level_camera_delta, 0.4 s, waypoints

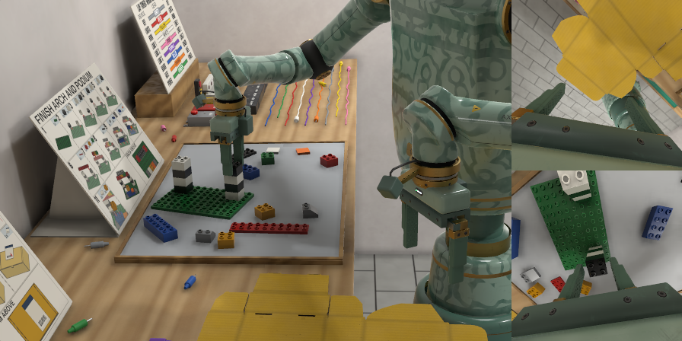R -85 642 1630, -2 100 1, 39 0 92, 48. L 224 567 1040, 0 100 0, -35 0 94, 110. Base. Camera 736, -2 37 93, 100 6 0

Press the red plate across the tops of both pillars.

R515465467500494500500 L500500500 B500500500
